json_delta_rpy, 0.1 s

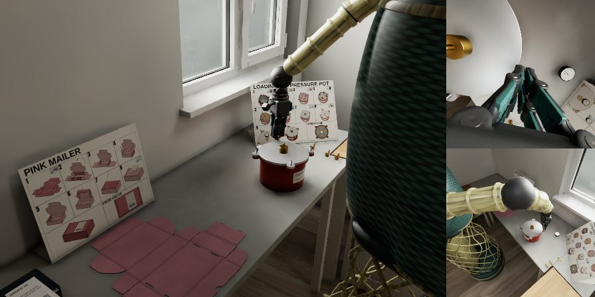R 774 -229 169, -1 0 -100, 97 -26 -1, 3. Base. Camera -343 756 810, 76 -49 -44, -54 -84 0

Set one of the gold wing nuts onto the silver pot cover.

{"arm": {"position": {"x": -0.4, "y": 0.8, "z": 0.3}, "rotation": {"roll": 0.0, "pitch": 0.0, "yaw": -8.3}, "grip": 0.00}}
